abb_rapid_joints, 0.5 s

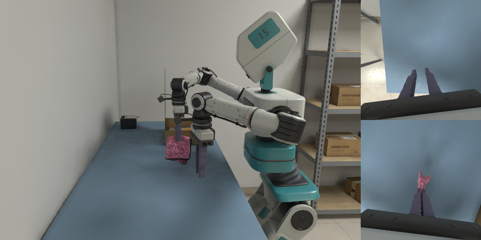R joints 115 18 -103 88 -66 86 64, 461 -50 162, 0 0 -100, 4 -100 0, 3. L joints 124 71 -109 113 -75 98 53, 387 345 158, 0 0 -100, 20 -98 0, 28. Torso joints 303. Base. Camera 487 1413 611, -2 -97 -24, -100 2 0
T_ROB_R: MoveAbsJ [115.3,18.0,-103.3,88.1,-65.8,86.1,64.3], vmax, fine, tool0;
T_ROB_R: g_MoveTo 3.0;
T_ROB_L: MoveAbsJ [124.3,70.9,-109.2,113.3,-74.6,97.9,52.9], vmax, fine, tool0;
T_ROB_L: g_MoveTo 28.3;
Set_torso [303.1];
Set_base [0.0,0.0,0.0];

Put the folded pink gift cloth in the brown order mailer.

T_ROB_R: MoveAbsJ [117.4,31.9,-104.0,100.5,-67.2,87.0,63.5], vmax, fine, tool0;
T_ROB_R: g_MoveTo 0.0;
T_ROB_L: MoveAbsJ [124.4,70.8,-109.2,113.3,-74.7,97.9,53.0], vmax, fine, tool0;
